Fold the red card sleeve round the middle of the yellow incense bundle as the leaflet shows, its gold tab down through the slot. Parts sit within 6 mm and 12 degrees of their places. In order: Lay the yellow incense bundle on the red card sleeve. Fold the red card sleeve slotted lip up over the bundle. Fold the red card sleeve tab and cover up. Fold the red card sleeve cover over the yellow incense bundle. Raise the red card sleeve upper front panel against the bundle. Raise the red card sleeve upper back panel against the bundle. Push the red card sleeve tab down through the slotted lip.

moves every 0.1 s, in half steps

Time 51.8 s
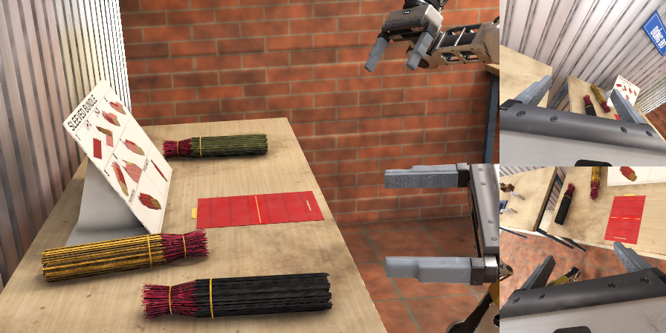C520 R566557533449573455450518585110e609561613 L531564378403507522518464592110e629608398

hold
B505500495
B517500483
B532499468
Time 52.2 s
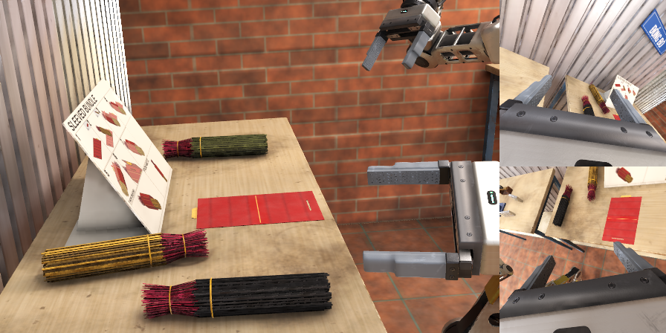C520 R564556536447573457453517587110e608561614 L524564383403507525521464591110e624608399

L493502504 B546498455
R498502504 B554497447
L497500502 B556497445
B552498448
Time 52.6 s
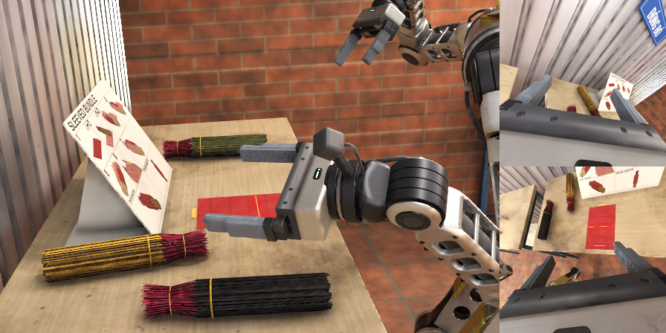C520 R549557555441573465467518593110e606561624 L485564409408507540535464587110e590608408

B543499457
B530499470
B514499486
R502498496 L507498496
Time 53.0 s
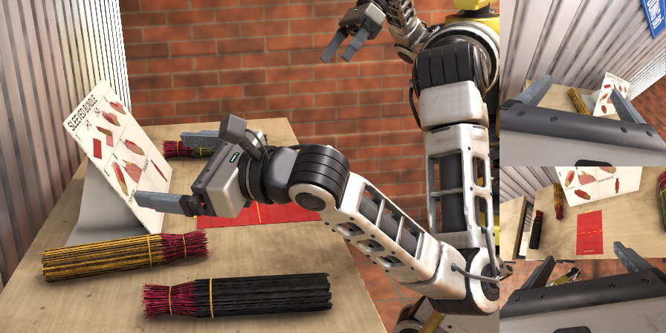C520 R543557565439573470474518595110e606561630 L468564424412507546541464584110e568608417

hold
hold
hold
hold
hold
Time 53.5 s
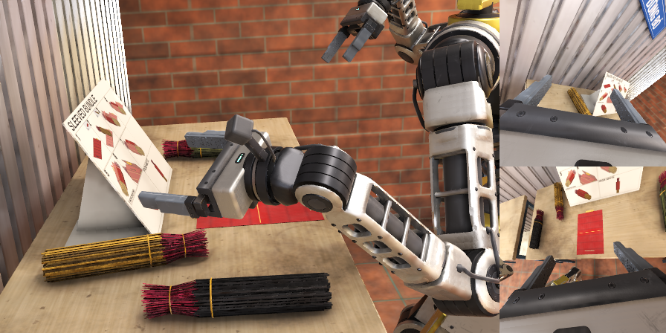C520 R544557564439573470474518595110e605561630 L470564423412507546541464584110e569608417

R484512505503490501500 L492500518499498491500
R468526512507480500500 L483502538496498481500
R453540519509472499500 L475502557495498473500
R444546519512466500500 L471504569494498466500
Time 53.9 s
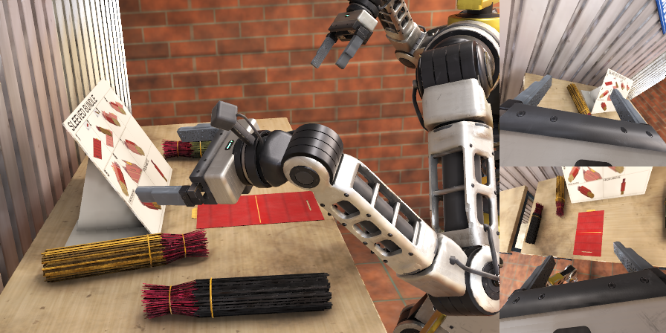C520 R538562566443575465462514591110e605565629 L467564430413519545536461585110e566604412

R441552521513464502500 L471504573495496464500
R441552521513462502500 L471504573495496464500
R443552522513462502500 L472508570493496465500
R445552526513462502496 L473514567493494465497
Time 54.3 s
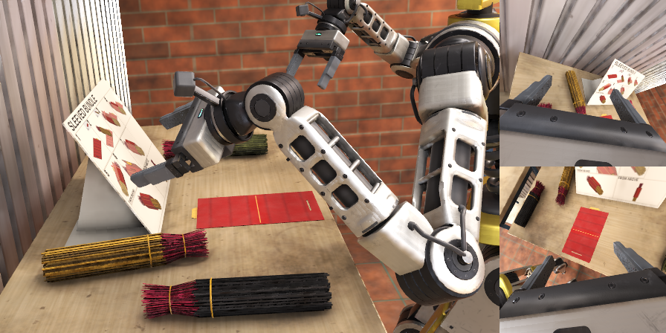C520 R525573570454578457438506578110e600571626 L460565446420544541522458588110e552591402

R447552529513462502500 L474524566491494466500
R452552529511464503494 L475530564490494468496
R458548527511468503500 L479536554493492472500e443416487
R464544526510470501500 L483540545493492476500e445446509
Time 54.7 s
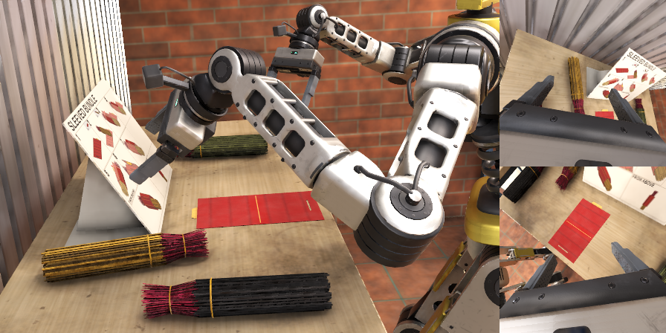C520 R514584576465581453419499559103e594573622 L455572459431564533507461592103e538572397

R467544527510470501494 L481548542491492477495e445484528
R466550529511466503500 L478558546490490476500e437512551
R465554535511464503494 L479570550489490474494e438532567
R466556537511464503500 L480580552486490476500
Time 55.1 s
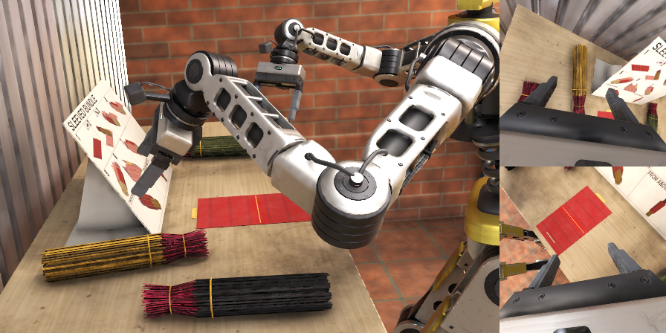C520 R507595583477584452407495536091e587574619 L450584469441578523494468594092e525573407

R467558538512464504494 L479588550484488477494
R468558540512462504500 L479590547484488477500
R466560541511462503493 L481590546484486477494
R466560541511462503500 L480590545484486477500
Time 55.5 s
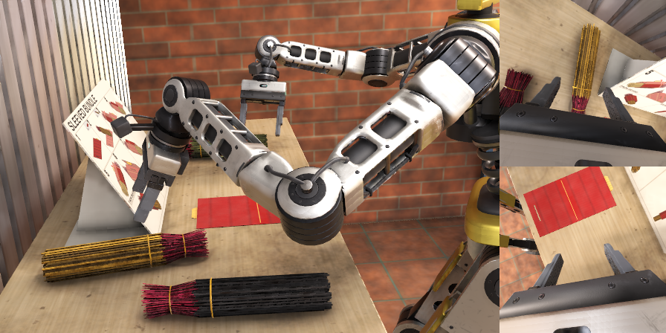C520 R501606590487587453401491512078e577572613 L446601478453588510482480596080e515580425

R474550534509468504500 L483576538486490480500
R486526520507482503500 L492542521
L499510505499498498500
hold
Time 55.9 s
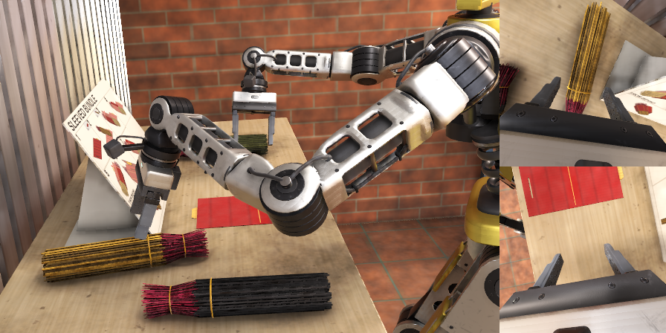C520 R496614596494589455401490493078e571569609 L443613484463593500474490596080e512582435

hold
L487532501
L474562499500502500500
L467576499500504500500
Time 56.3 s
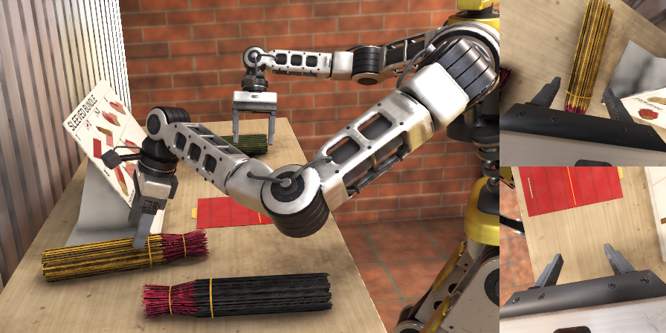C520 R496614596494589456401489493078e571569609 L441620484463593500474490596080e512584436

L468570501501504502500
L479552501
L488530500
L495512499
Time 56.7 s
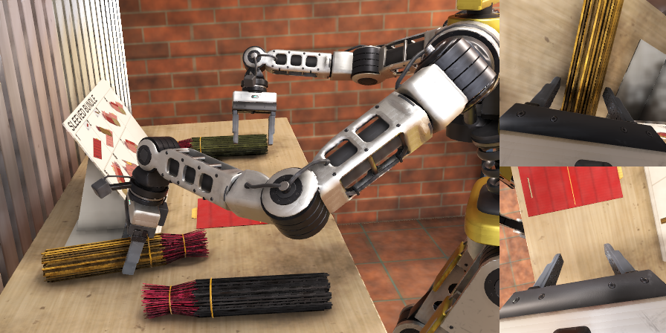C520 R496614596494589456401489493078e571569609 L436631484463593501476489596080e513586439

hold
hold
L500500500500500500460
L500500500500500500460
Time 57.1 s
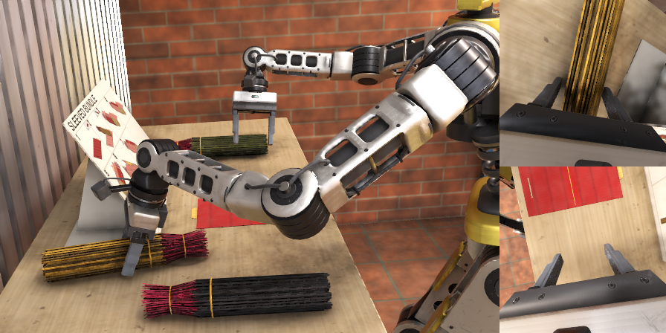C520 R496614596494589456401489493078e571569609 L436632484463593501476489596061e513586439

L500500500500500500460
L500500500500500500490
L500500500500500500490
L500500500500500500490
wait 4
L500472500
L500442500
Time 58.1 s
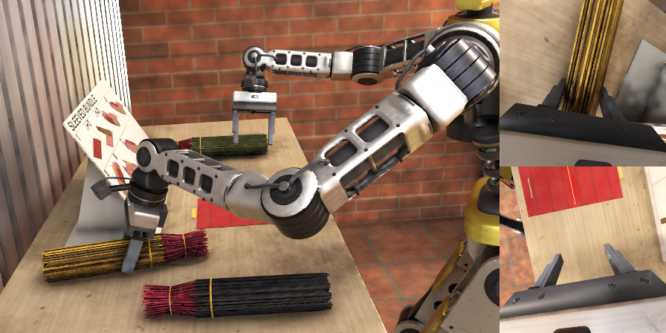C520 R496614596494589456401490493078e571570609 L436630484463593501476490597057e513585439

L501414502500502500473
L510404501500506500500
L527412498500514500500
L546432496500522500500e507490465
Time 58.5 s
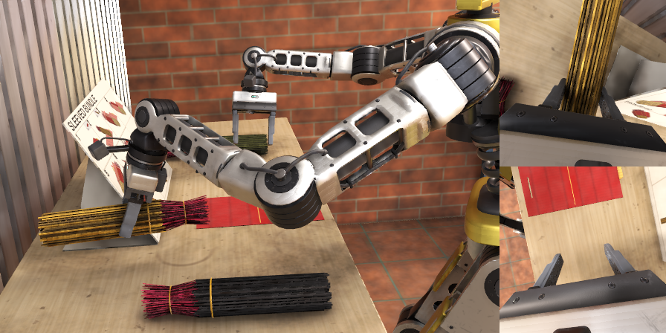C520 R496614596494589456401490493078e571569609 L438612484463593503481490598057e510580436

L562450495500530500500
L572460496500536500500
L577464496500538500500
L578468498501538497500
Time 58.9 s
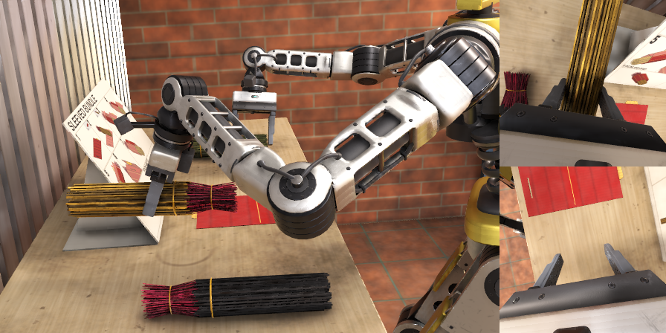C520 R496614596494589456401489493078e571569609 L453602483464593512506490599057e515578425

L576472506501538497500
L570478516500538500500
L566484528500540500500
L560490539500540500500
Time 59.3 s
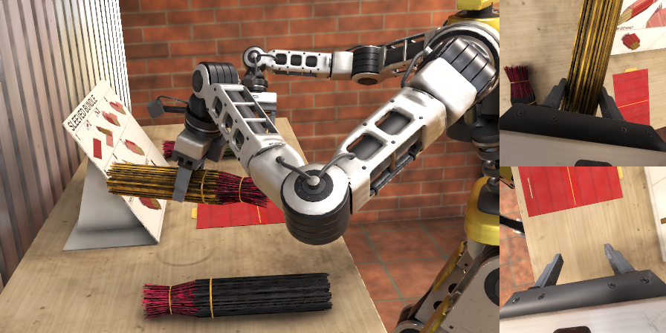C520 R496614596494589456401489493078e571569609 L468598486469593521534490594057e518577418

L555496549500538500500
L551502558501538497500
L549506566502538499500
L546510573500538500500
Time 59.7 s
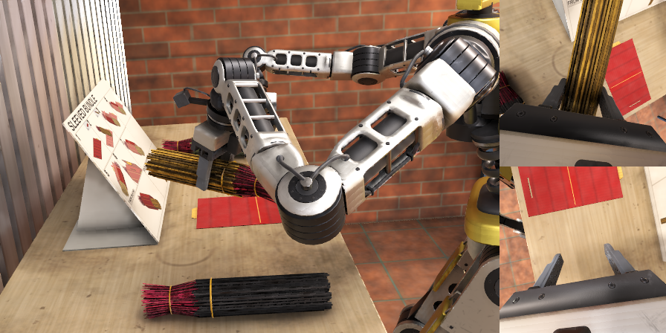C520 R496614596494589456401490493078e571569609 L479598498477593529559489580057e516579422

L541516580500538500500
L535518586500538500500
L535522591500538500500
L535522593500538500500
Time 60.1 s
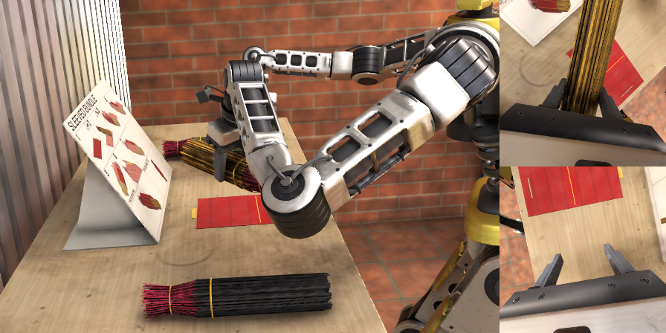C520 R496614596494590456401490493078e571569609 L488602517486593534579490560057e512583435

L535522593502538499500e491520575
L534524592503536501500
L531530584501536502500
L527534572500534500500
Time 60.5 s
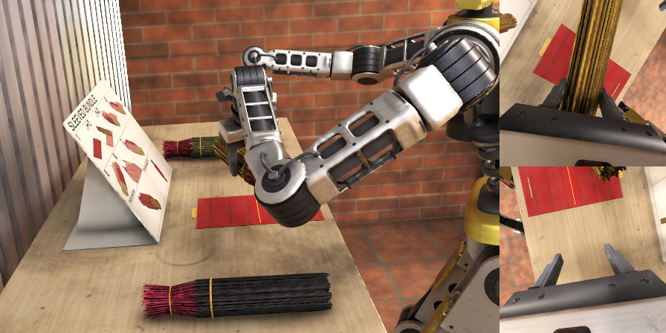C520 R496614596494589456401489493078e571569609 L495608536496593537593490535057e511586451

L522544557502532499500
L516554539502530499500
R500500500 L509568518500528500500
L502570503501524502500
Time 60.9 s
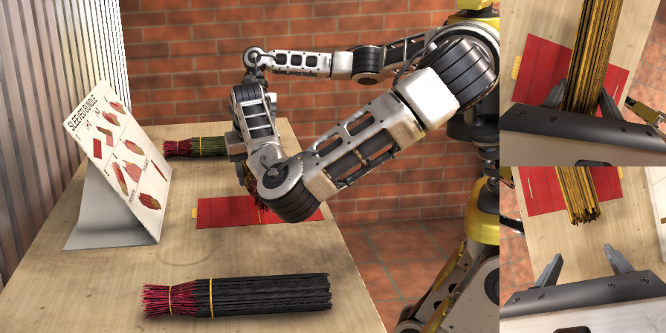C520 R496614596494589456401489493078e571569609 L498620546505593536599489513057e512589458

L501546497501514502500
L501514497500504500500
hold
hold
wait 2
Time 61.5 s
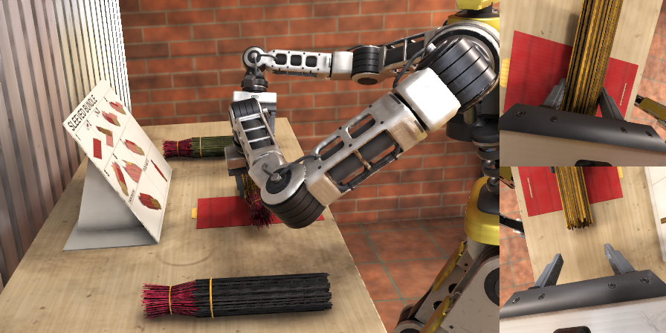C520 R496614596494589456401489493078e571569609 L498626545507593536599490506057e513590457

L498514492500500512500
L496528486499500522500
L500526488499500517500
L501514497499500505521
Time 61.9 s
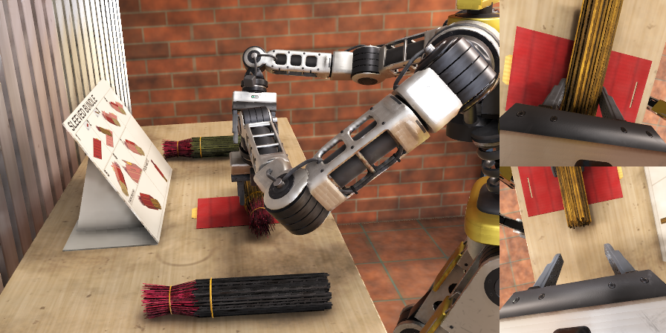C520 R496614596494589456401489493078e571569609 L498631543498593536600500507057e514592454

hold
hold
hold
hold
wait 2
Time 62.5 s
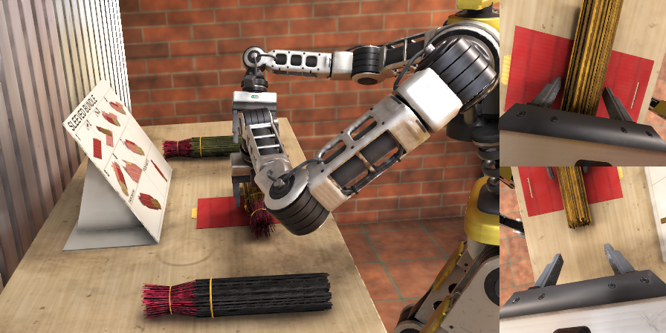C520 R496614596494589456401489493078e571569609 L498631544498593535600500506078e515592454

L500474493
L502448487500498500500
L504440484501492502500
L511448484501486502500
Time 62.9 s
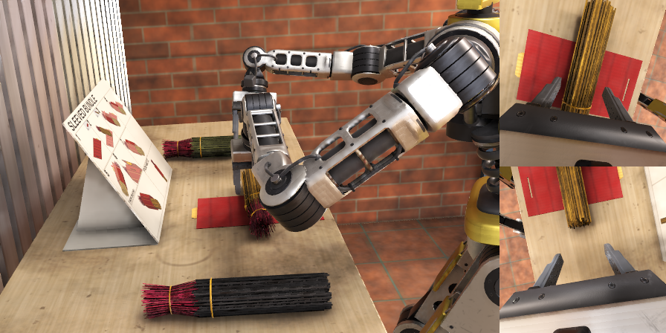C520 R496614596494589456401489493078e571569609 L499623541496593536600501509078e513589453

L518470487503476501500e507508491
L521490492504468502497
L526504494502464503500
L527506495502464503500
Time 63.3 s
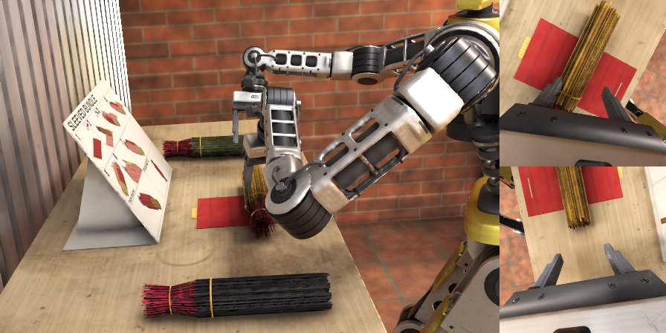C520 R496614596494589456401489493078e571569609 L504619539485592535594502534075e515592451

L527508495502464503500
L525506495504464502500
L524506493504462502500
L525508492502462503497e502504508
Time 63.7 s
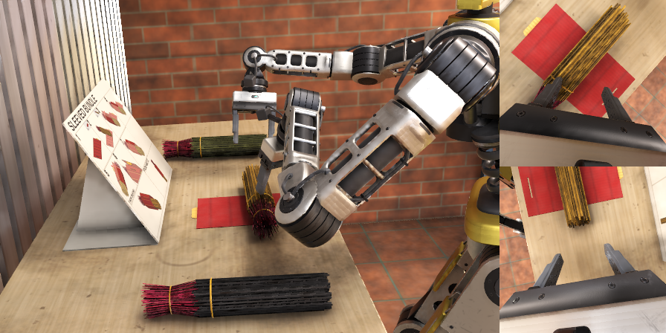C520 R496614596494589456401489493078e571569609 L509620538473591532581503558075e519596452

L528510493502464503500e489488509
L527512491503464501500e486484511
L529514490502462499500e486486515
L528516488502462499500e489486521
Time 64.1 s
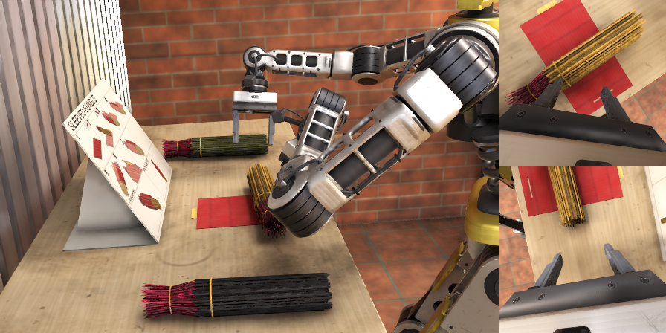C520 R496614596494589456401489493078e571569609 L515621536463589525562504578072e516593456

L524512490503462501500e488486523
R500502496499500498500 L526510489502462503497e490486529
R499508475492500495500 L527506491504462502497e490486534
R500516449487500494500 L527504491504464502500e492486537
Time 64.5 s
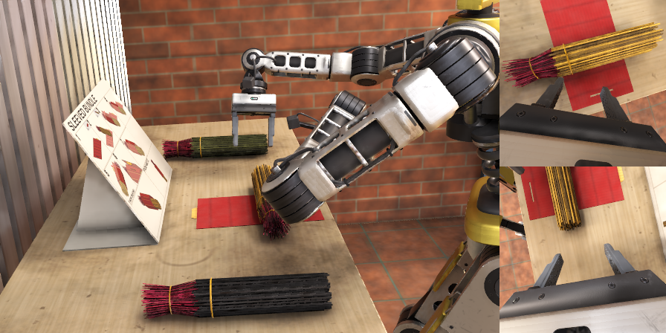C520 R496615592496588453401491494078e570570608 L521623534455588516538503593069e514591462

R499524424482498490500 L525508492502464503500e496492537
R498530410477498486500 L522512494502464503500e504496537
R499536417478500487500 L518518494504464502500e505498532
R501540432483500491500 L513524495504464502500e503496528
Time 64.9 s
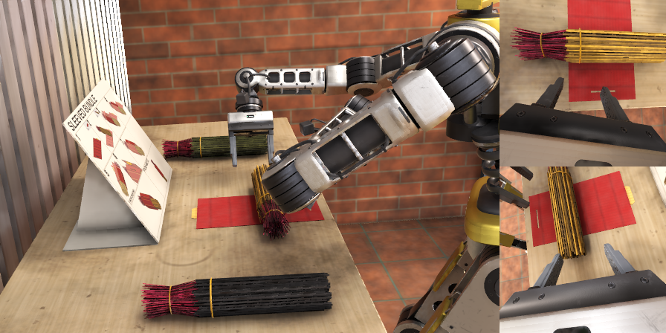C520 R496622575503580440400499494078e566575600 L525626532450586505512501599069e514589469

R503544447488500496500 L507530496502466503500e504496526
R502550457492500498500 L501534497501468502500e503498521
R500532477496500500500 L498524497501480502500
hold
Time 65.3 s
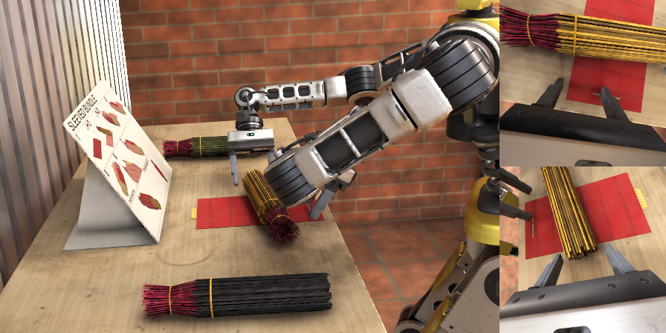C520 R496630568505577436400500493078e565579596 L526632532448585496493500600069e515589474

hold
hold
R505500481500492500500 L498508501e497496499
R510500462500484500500 L497514499e493492500
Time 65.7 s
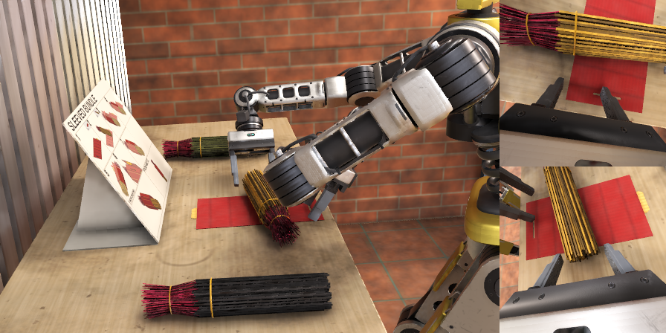C520 R497629565507577436401500489078e565579595 L526633532448585496493500600069e514589474

R511502452500480500500 L497514499e491490501
R509502457500482500500 L500510500e492490502
R507500468500488500500 L503506501e493488504
R503500482 L504506500499500498500e496490505
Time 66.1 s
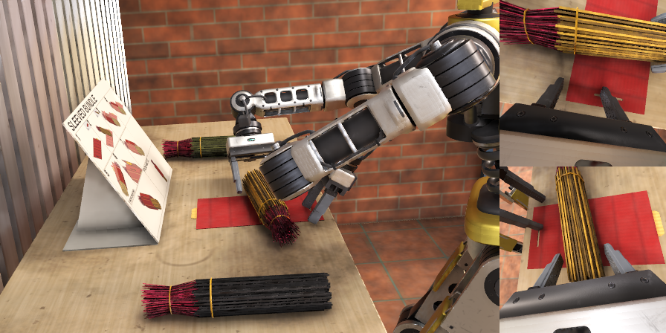C520 R499630557514577437402500479078e563580591 L526634532448585497493499600069e513586474

R502500492 L504504500e498494504
hold
hold
R500500500500500500460 L503504501499500498461
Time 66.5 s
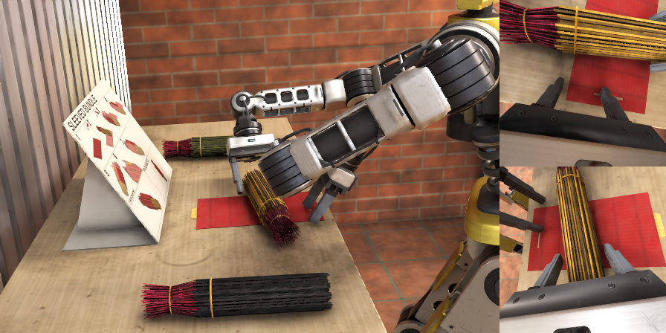C520 R499630556514577437402500479078e563580591 L526634532448585497493500600068e512585475

R498500501500500500460
R498500501500500500460 L502504499
hold
R500500500
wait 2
R499492505496502500500
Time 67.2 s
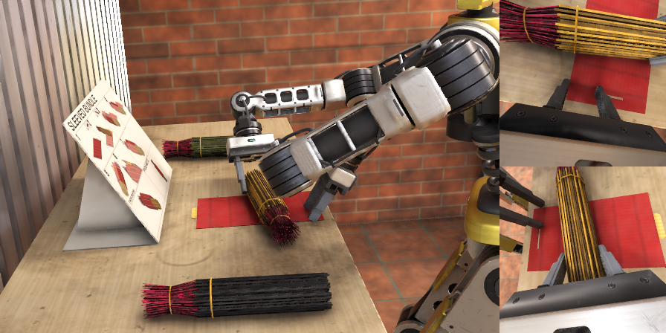C520 R499630556514577437402500479057e563580591 L526634532448585496493500600049e512586475

R497486514493506500500
R493488527493510500500
R490494538495514499500
R489498544497516499500
